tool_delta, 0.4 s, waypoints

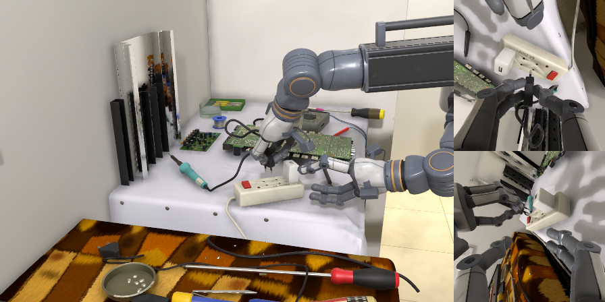R 158 411 820, -86 25 44, 42 85 33, 55, tips 0 -37 145, 12 35 146, -12 35 147. L 76 384 889, -19 84 50, -81 15 -56, 7, tips 0 12 144, 12 -12 146, -12 -12 146. Camera 489, -1 38 92, 100 3 0

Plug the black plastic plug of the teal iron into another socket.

R500500500500500499501t500500499i500500500m500500500 L505503508504490539493t500470481i500527486m500527486
